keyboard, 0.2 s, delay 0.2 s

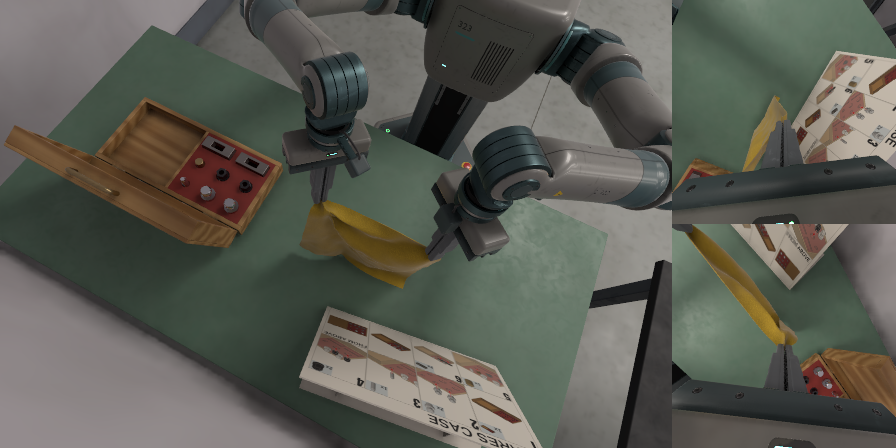R -6 627 281, -8 99 -14, -95 -12 -30, 3. L 206 626 171, -6 99 -15, 31 -12 -94, 2. Base. Camera 900, 4 94 33, 100 -4 0

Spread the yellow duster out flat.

R> d15 f33 w29 i1 l1 x3 L> d15 f33 w28 i1 l1 x2
